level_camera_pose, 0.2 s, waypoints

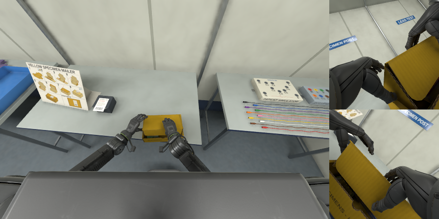R 8 626 268, -10 93 35, -26 -37 89, 65, tips 12 1 105, 18 80 105, 3 79 105, -11 78 103, -23 80 90. L -124 626 301, 50 69 53, -26 70 -66, 68, tips 14 -2 105, 18 -83 105, 3 -83 105, -10 -83 102, -23 -82 89. Base. Head 0 57. Camera 1528, 0 84 54, 100 0 0
R502656317490593535474463589065t500500500i500500500m500500500r500500500l500500500 L469657325550569553474570434068t500500500i500500500m500500500r500500500l500500500 B500500500 E500500

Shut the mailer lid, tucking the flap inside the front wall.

R502658316490593535474464590052t500505500i500499500l500500501 L469658326550568554474571434081t499518495i500501500l500499500
